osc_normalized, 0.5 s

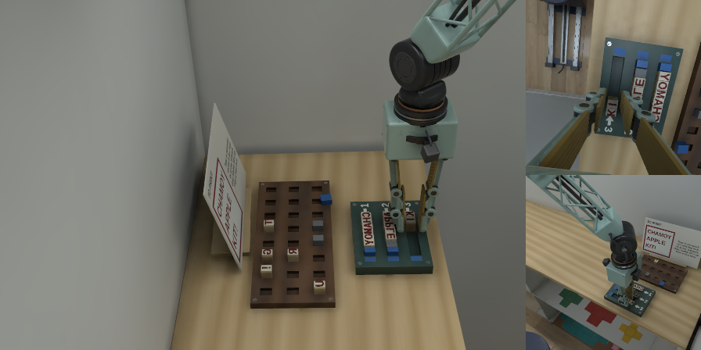R 635 464 926, -1 0 -100, 0 100 0, 29. Base. Camera -440 648 1850, 80 7 -60, 4 -100 -6

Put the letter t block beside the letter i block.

[0.001, 0.175, 0.179, 0.000, 0.000, 0.000, 0.67, 0.000, 0.000, 0.000]
